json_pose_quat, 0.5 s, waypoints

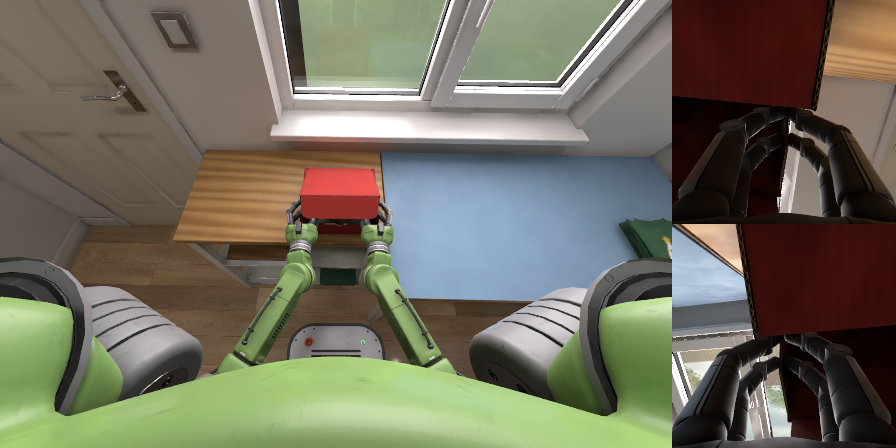R 511 -126 105, 98 -5 -19, 6 100 8, 0, tips 18 -7 146, 18 8 146, -18 7 146, -18 -11 147. L 514 102 108, 98 1 -18, -3 100 -8, 0, tips 19 7 146, 18 -6 146, -18 -5 145, -18 9 146. Base. Head 0 62. Camera 95 0 778, 47 0 -88, 0 -100 0
{"right": {"position": [0.511, -0.126, 0.105], "rotation": [0.638, 0.048, 0.769, 0.009], "gripper": 0.000, "thumb": [0.018, -0.007, 0.146], "index": [0.018, 0.008, 0.146], "middle": [-0.018, 0.007, 0.146], "ring": [-0.018, -0.011, 0.147]}, "left": {"position": [0.514, 0.102, 0.108], "rotation": [0.638, -0.036, 0.769, -0.023], "gripper": 0.000, "thumb": [0.019, 0.007, 0.146], "index": [0.018, -0.006, 0.146], "middle": [-0.018, -0.005, 0.145], "ring": [-0.018, 0.009, 0.146]}, "base": [0.000, 0.000, 0.000], "head": [0.000, 1.082]}

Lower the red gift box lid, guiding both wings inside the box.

{"right": {"gripper": 0.040, "thumb": [0.018, -0.029, 0.147], "index": [0.018, 0.030, 0.147], "middle": [-0.018, 0.029, 0.147], "ring": [-0.018, -0.031, 0.147]}, "left": {"thumb": [0.019, 0.004, 0.145], "index": [0.018, -0.001, 0.144], "middle": [-0.018, 0.003, 0.141], "ring": [-0.018, -0.003, 0.140]}}
